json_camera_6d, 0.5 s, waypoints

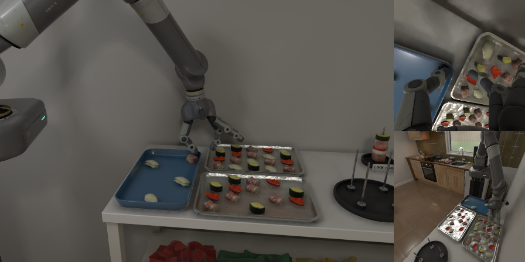R 23 53 1129, 14 92 38, 96 -22 17, 41, tips 0 -33 176, 30 125 157, 0 31 178, -30 125 157. Base. Camera 491, -1 -94 -35
{"arm": {"position": [0.023, 0.053, 1.129], "rotation": [-0.236, -0.339, 0.911, 0.961, -0.219, 0.167], "gripper": 0.041, "thumb": [0.000, -0.033, 0.176], "index": [0.030, 0.125, 0.157], "middle": [0.000, 0.031, 0.178], "ring": [-0.030, 0.125, 0.157]}, "base": [0.000, 0.000, 0.000]}

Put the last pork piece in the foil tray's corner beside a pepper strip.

{"arm": {"position": [0.016, 0.061, 1.110], "rotation": [-0.236, -0.339, 0.911, 0.961, -0.219, 0.167], "gripper": 0.041, "thumb": [0.000, -0.033, 0.176], "index": [0.030, 0.126, 0.156], "middle": [0.000, 0.031, 0.178], "ring": [-0.030, 0.125, 0.157]}, "base": [0.000, 0.000, 0.000]}
